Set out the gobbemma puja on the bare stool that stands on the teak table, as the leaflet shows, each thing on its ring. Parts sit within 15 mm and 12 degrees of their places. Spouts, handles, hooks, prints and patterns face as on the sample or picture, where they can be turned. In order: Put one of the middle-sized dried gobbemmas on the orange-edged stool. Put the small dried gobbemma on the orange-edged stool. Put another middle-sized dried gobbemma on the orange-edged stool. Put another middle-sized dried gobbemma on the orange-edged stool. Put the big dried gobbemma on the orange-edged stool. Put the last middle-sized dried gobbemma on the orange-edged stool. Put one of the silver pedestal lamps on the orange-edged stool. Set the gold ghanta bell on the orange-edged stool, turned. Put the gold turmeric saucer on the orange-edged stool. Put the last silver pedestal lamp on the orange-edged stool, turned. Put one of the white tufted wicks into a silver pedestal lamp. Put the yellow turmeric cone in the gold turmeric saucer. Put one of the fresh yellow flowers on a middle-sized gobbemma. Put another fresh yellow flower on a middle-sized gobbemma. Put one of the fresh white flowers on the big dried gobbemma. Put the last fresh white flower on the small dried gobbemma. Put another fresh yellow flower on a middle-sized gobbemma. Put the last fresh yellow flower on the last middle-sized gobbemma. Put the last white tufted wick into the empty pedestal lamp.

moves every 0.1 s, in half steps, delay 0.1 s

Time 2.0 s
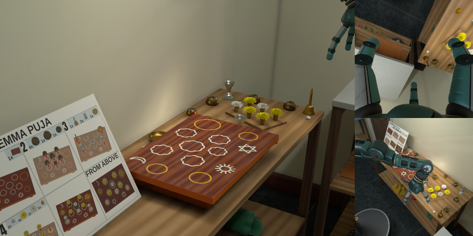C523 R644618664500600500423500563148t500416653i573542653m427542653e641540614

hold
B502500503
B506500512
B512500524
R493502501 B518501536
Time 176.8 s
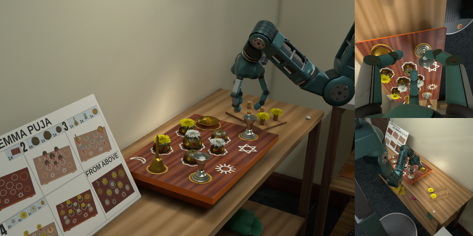C523 R559650634499600499526500403053t500465653i530518652m470518653e620628613

R556522583502534499500
R556522583502534499500
R556520586502534499500
R556520586502536499500
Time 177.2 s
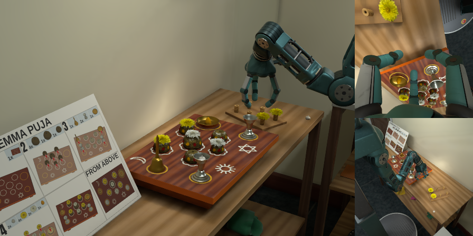C523 R570654651500600500503500400053t500465653i530518652m470518653e625629616

R555522584502536499500
R555522584502534499500
R555524584502530499500
R551528579502526499500
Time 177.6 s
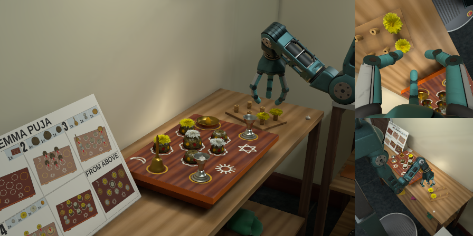C523 R582659669500600499477499403053t500465653i530518652m470518653e628630620

R544538567500518500500
R532542551
R517536527503502500500
R506526508
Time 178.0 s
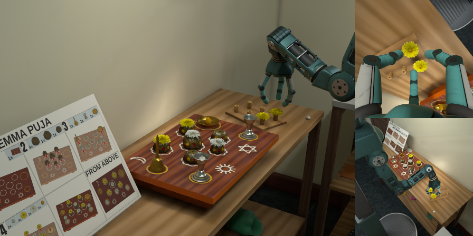C523 R592667684500600499463499407053t500465653i530518652m470518653e630629624

hold
R499502498
hold
hold
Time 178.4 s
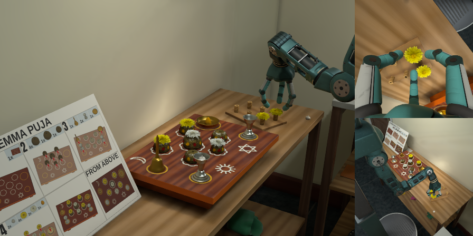C523 R593670685500600500463500407053t500465653i530518652m470518653e631630623

R501512502
R503524500t500503500i498499500m503498500
R503528500t500505500i496498500m505497500
R500526500t500505500i496498500
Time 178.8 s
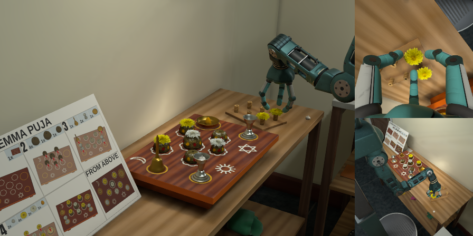C523 R593673685500600500463500407053t500466653i530517652m470517653e631630623

R500516500t500505500i496498500m505497500
Rt500505500i496498500m505497500
Rt500502500i496498500m501500500
Rt500499500i496498500
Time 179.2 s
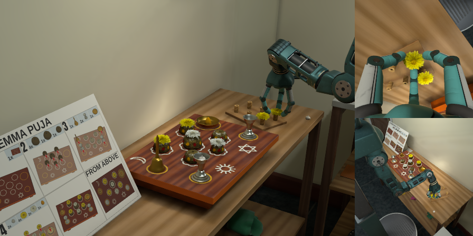C523 R593676686500600500463500407041t500472653i526515652m475514653e632630622

Rt500503499i498499499m504498498
Rt500506498i497498498m507496497
R500496500m506496498
R500486500i496498499
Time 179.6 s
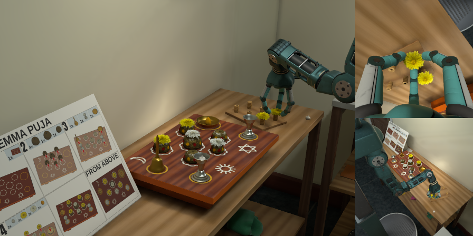C523 R593676686500600500463500407039t500472653i524514652m476514652e632630622

R499472498t500504499
R496462495
R483460480499498498500
R465462459499492498500
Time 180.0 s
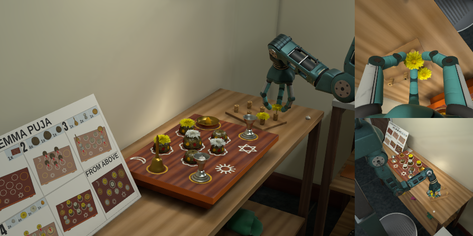C523 R592670684500600500463500407038t500473652i524514652m476514652e630630623

R452468441500482500500
R445472429500474500500
R443476426500468500500
R442478428498464501500
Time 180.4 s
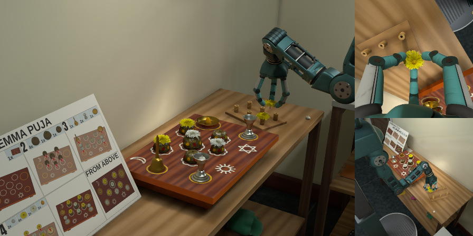C523 R583663673500600500475500403038t500473652i524514652m476514652e629630620

R443478430498464501500
R442476428498464501500
R442476428498464501500
R443478430499464498500
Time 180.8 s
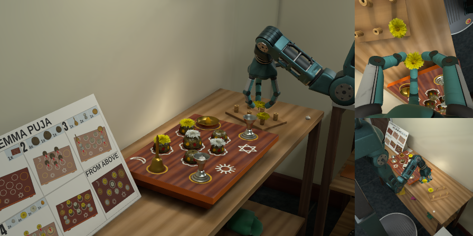C523 R569658655500600501506501400038t500474652i524514652m477514652e625629616

R443478430499464498500
R443476430498464501500
R443478430498464501500
R443478430498464501500
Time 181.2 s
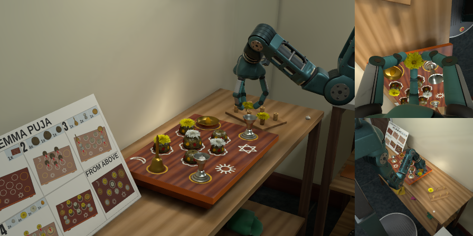C523 R556653639500600501533500406037t500474652i524514652m477513652e617628613

R442476428498464501500
R441476427498466501500
R442480428498472501500
R450486435500482500500
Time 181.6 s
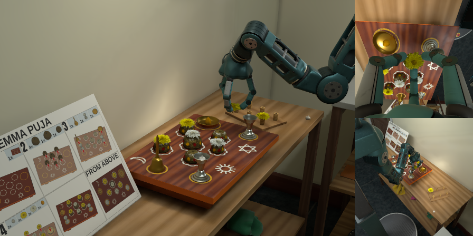C523 R545648625500600500554500416037t500474652i524514652m477513652e611625610

R463496453500490500500
R478510474
R492512489
R499506498
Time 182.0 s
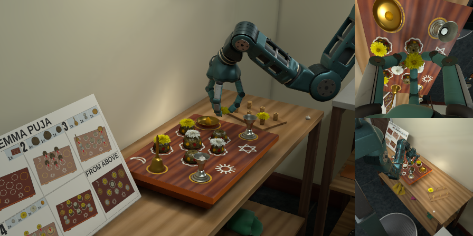C523 R536648614500600501562500422037t500474652i524514652m477513652e604622606

hold
hold
R500500500i496497498m504498499
R500506500
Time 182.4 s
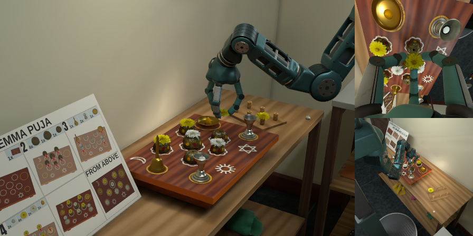C523 R536648614500600500562500421037t500474652i524514652m477513652e605622606

R500516500
R500530500
R500542500
R500544500
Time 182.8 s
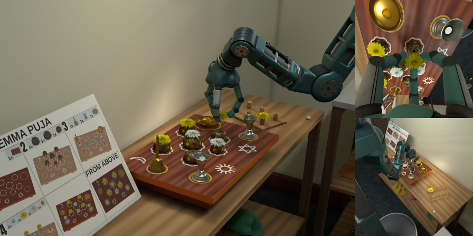C523 R536653614500600500562500421037t500474652i523513652m477514652e607623606

R500536500
R500526500
R500520500
R500514500t500502499i498499499m502499499
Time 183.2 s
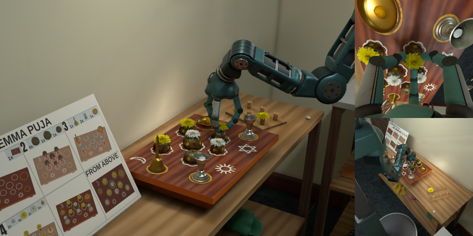C523 R536660614500600500562500421037t500474652i523513652m477514652e609624606

R500508500t500501500i499500500m501500500
Rt500499500i501500500m499501500
Rt500498500i502501500m498501500
Rt500497500i502501500m498501500
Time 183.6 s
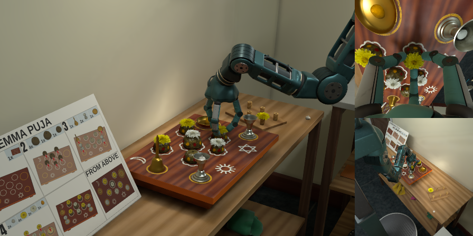C523 R536662614500600500562500421039t500473653i524514652m476514653e609624607

Rt500497500i503501500m497501500
Rt500497500m497502500
Rt500497500i502501500
R500492500
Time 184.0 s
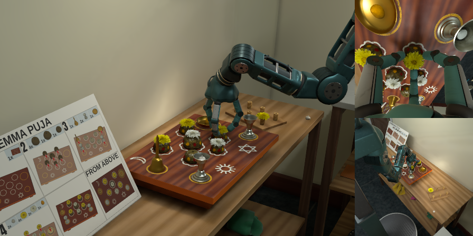C523 R536662614500600500562500421046t500469653i527516652m473516653e609625606

R501480502
R504462505
R508450511
R523454531500502500500i501500500
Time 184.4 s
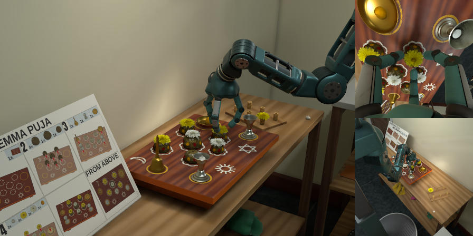C523 R536657615500600500562500421048t500467653i528516652m472516653e608624607

R536468553500504500500
R548488569500508500500
R555506578499510498500t500498500i501501500m499501500
R559518583500512500500i502501500m498501500
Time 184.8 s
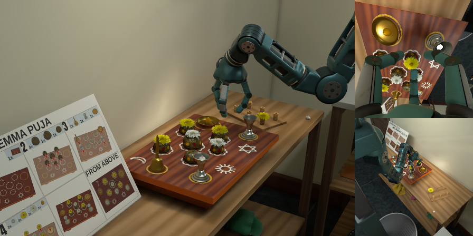C523 R544650625499600500559500419049t500467653i528516652m472516653e612626610

R558524582500512500500
R557528580502512499500
R557528580502512499500
R558528582502512499500
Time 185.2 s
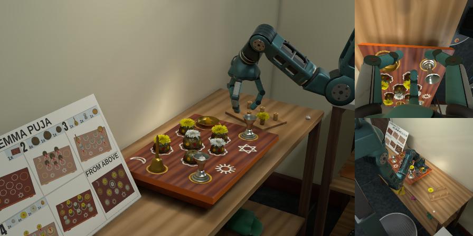C523 R558656645500600500551500414053t500466653i530517652m470517653e625629616

R558528582500512500500
R558528579500512500500
R558528579503510500500
R552530574503508500500
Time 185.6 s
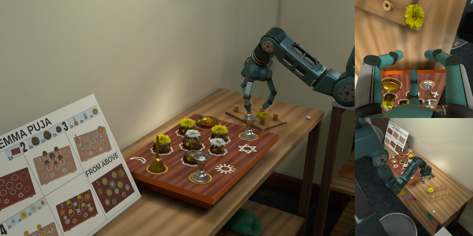C523 R571662663500600499543499410053t500466653i530517652m470517653e632631617

R545532564502506499500
R529530543
R515526521
R505516506
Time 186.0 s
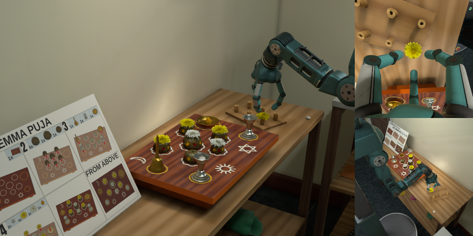C523 R579668675500600499540499408053t500466653i530517652m470517653e634631618

hold
hold
hold
R501512502
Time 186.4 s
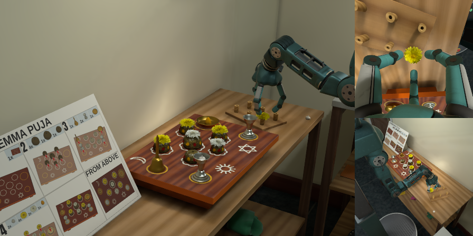C523 R580670675500600500540500408053t500466653i530517652m470517653e634631618

R502524503t500503500i498499500m503498500
R502528503t500505500i496498500m505497500
R501526502t500505500
R500516500t500505500i496498500m505497500
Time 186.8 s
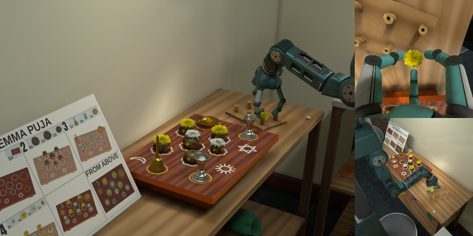C523 R580675676500600500540500408046t500469653i528516652m473516653e635631617

Rt500505500i496498500m505497500
Rt500503500i496498500m502499500
Rt500500499i496498500m500500499
R500498500t500502499i499500500m502499499
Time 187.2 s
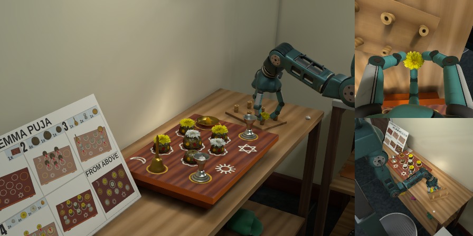C523 R580676676500600500540500408040t500472653i524514652m475514653e635631617

R500490500t500506499i497498499m507496498
R498478501t500506499
R495462496i496498498
R487450490
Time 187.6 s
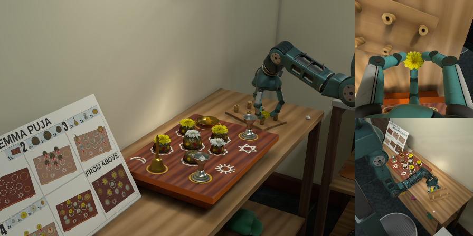C523 R580673676500600500540500408038t500473653i524514653m476514653e635631618

R467448469
R444454452
R428466436
R421476429
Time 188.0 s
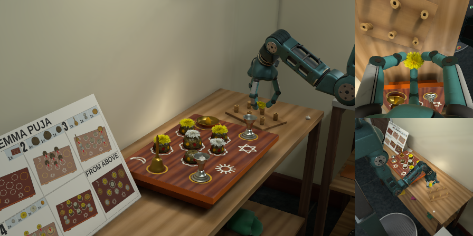C523 R573663670500600501540500408037t500473653i524514652m476514653e630630619

R419480428
R419482428
R421482424
R423482420
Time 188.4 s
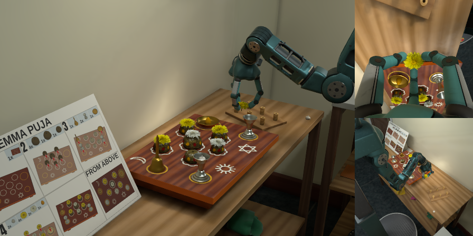C523 R555659654500600501539500408037t500474653i523514652m477513653e619628618

R429482418
R434482414
R439482411
R442482408
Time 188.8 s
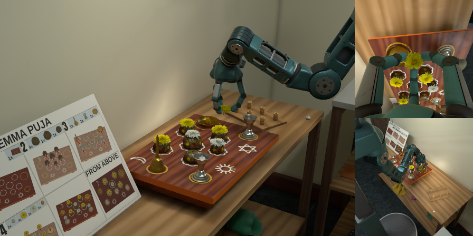C523 R539655636500600501539500408037t500474653i523514652m477513653e606623613

R447482405
R453482403
R458482399
R462482399
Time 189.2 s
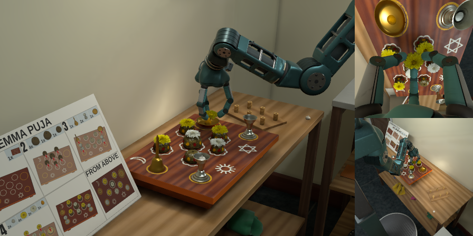C523 R526650612500600501539500408037t500474653i523514652m477513653e593615602

R464480397
R464482400
R467488408
R472494419
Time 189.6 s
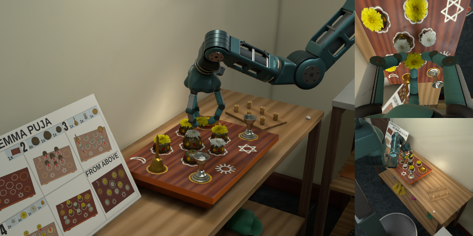C523 R518647590500600501539500408036t500474653i523514652m477513653e585605591

R481506447
R491516474
R498512491
hold
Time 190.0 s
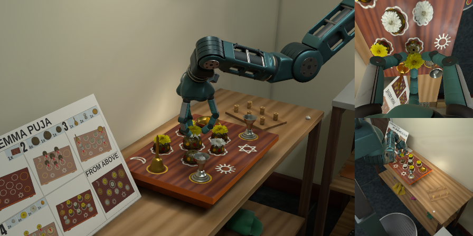C523 R515648580500600501539500408036t500474653i523514652m477513653e582601587

hold
hold
R500510503
R500524503
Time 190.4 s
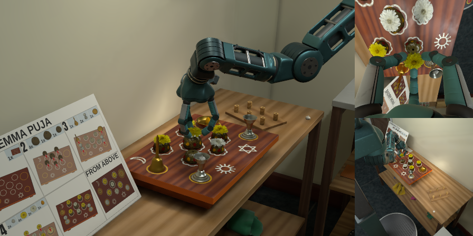C523 R515649579500600500540500408036t500474653i523514652m477513653e583602587

R500538503
R500546503
R500540503
R500530500
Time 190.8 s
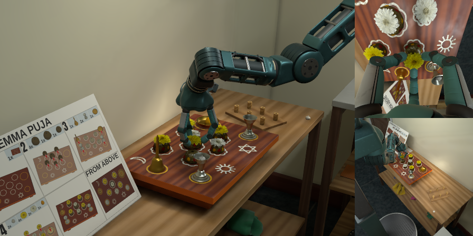C523 R515656580500600500540500408036t500474653i523514652m477513653e583602587

R500522500
R500516500t500503499i497498499m503499499
R500510500t500501500i499499500m501500500
R500506500t500499500i501500500m499500500
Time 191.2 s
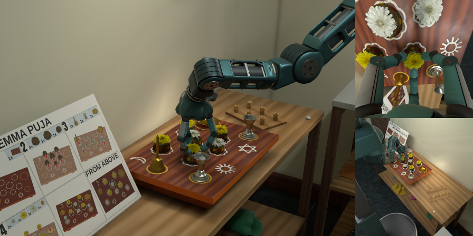C523 R515661580500600500540500408036t500474653i523514652m477513653e583603587

Rt500498500i501501500m499501500
Rt500498500i502501500m498501500
Rt500497500i502501500m498501500
Rt500495500i504502500m495503500
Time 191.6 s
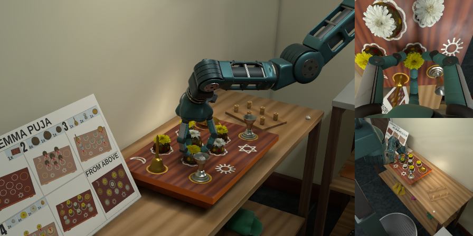C523 R515662580500600500540500408040t500472653i525514652m476514653e583603587

Rm496502500
Ri502501500
R500496500
R500488500m500500499
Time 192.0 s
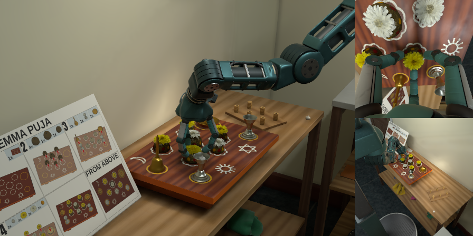C523 R515662580500600500540500408049t500467653i528516652m471516653e583603587

R500474500
R500458500
R500452500
R500462500
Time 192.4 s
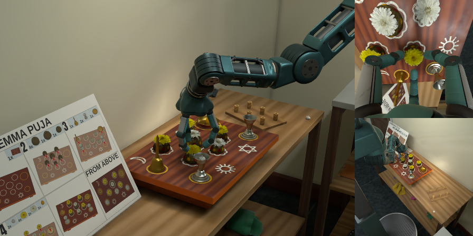C523 R515657580500600500539500408049t500467653i528516652m472516652e583603587

R500476500
hold
hold
hold
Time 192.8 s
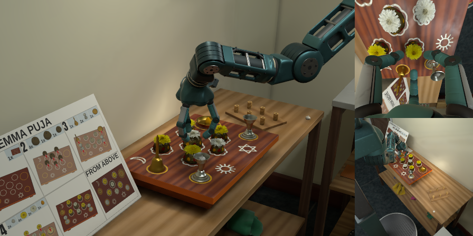C523 R515651580500600500540500408049t500467653i528516652m472516652e583602587

hold
Rt500499500i501501501m499501501
Rt500488503i510506503m490506503
Rt500472504i526515504m475515504
Rt500457501i534520501m467519501
Rt500462497i534519497m466520497
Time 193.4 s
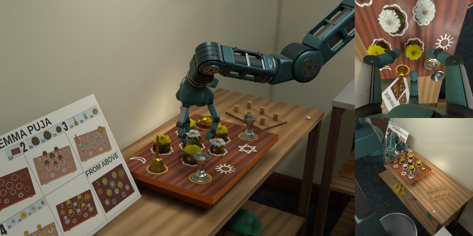C523 R515651580500600500540500408087t500447657i545526657m455526656e583602587

Rt500478496i522513496
Rt500489497
hold
hold
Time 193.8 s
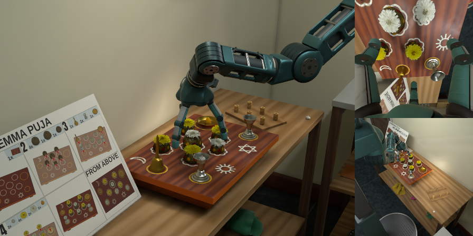C523 R515651580500600500540500408148t500417653i572541653m428541653e583602587

R501498502t500502500
R502488503t500511500i495497500m505497500
R507476510t500513500i490494500m510494500
R520472530500502500500t500511499
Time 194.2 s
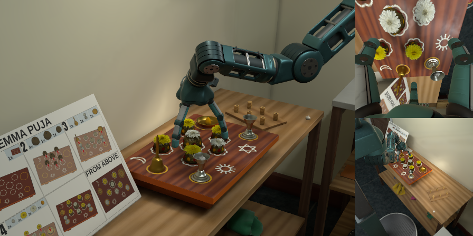C523 R515650580500600500540500408148t500418653i571541653m429541653e583602587

R532474551t500507499i492495499m509495499
R539484563500502500500t500505499i492495499m509495499
R544496570500502500500t500504500i491495500m510494500
R544506570500504500500t500505500i490494500m511494500
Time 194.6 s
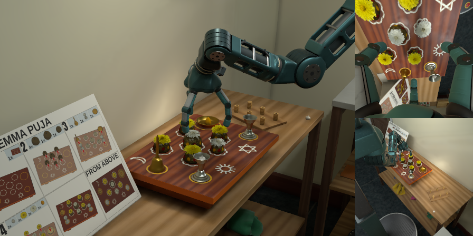C523 R521645590500600500538500408120t500431652i559534653m442534652e588608592

R545508568500506500500t500507500i490494500m511494500
R545508568502506499500t500508500i490494500m510494500
R544508570500506497500t500509500i490494500m511494500
R544508570500508497500t500508500i490494497m511494495
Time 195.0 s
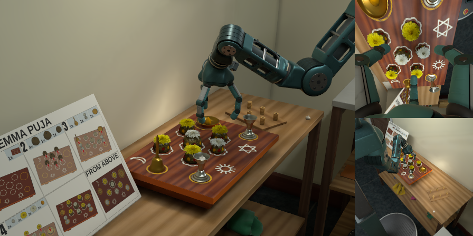C523 R531646605499600500535500406096t500439652i547527653m454526652e596617600

R545506568500508500500t500508500i490494493m510494491
R545506568500506500500t500508500i490494489m510494486
R545508568502506499500t500511498i489494487m510494489
R547508567502508499500t500512493i490494490m510494493
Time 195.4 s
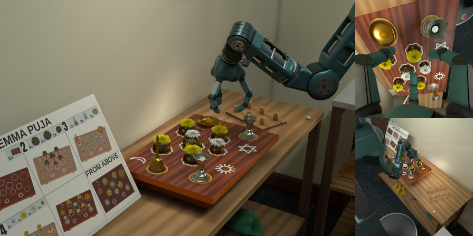C523 R541647620500600499530499405068t500449652i534519646m468518643e604622607

R549508566500508500500t500511490i491495495m509495497
R550508565500508500500t500512487i492495499m505497499
R551508562502506499500t500511491i495497500m504497500
R552508561502506499500t500509495i496498500
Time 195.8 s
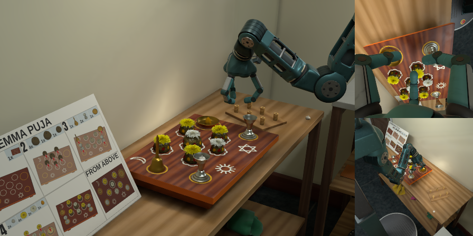C523 R552649635500600499524499403040t500465642i522513637m479512636e612626613

R555508561502508499500t500507499m502499500
R558506559500508500500t500505500
R557506557500506500500t500505500
R559508556502506499500t500504499i498499499m502499499
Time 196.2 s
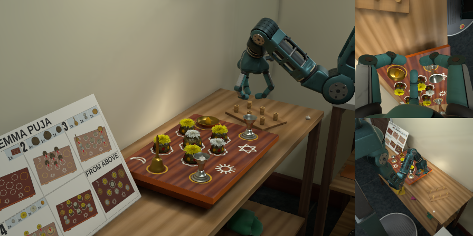C523 R566651650500600499518499402028t500476637i518511637m481511637e623629617

R560508555502508499500t500504497i496497497m505497497
R562508554500508500500t500501500i501500500m500500499
R564508552500508500500m499501501
R566506548502506499500
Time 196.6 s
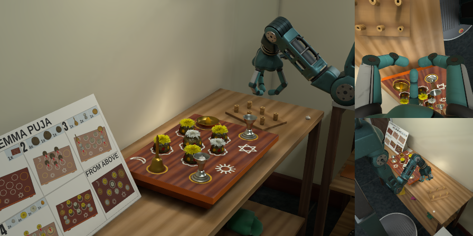C523 R577653661500600499514499401022t500480635i516509635m484509635e629630618

R566506548502506499500
R566508548502508499500
R566508548502508499500
R566510546500506500500
